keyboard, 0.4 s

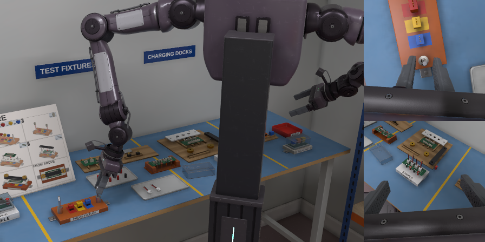R 449 642 1752, -76 52 39, 32 -22 92, 110. L -263 853 1456, -36 93 -11, -30 0 96, 26. Base. Camera 922, 1 38 93, 100 -2 0

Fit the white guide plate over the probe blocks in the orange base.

L> d27 r38 w58 e9 z40
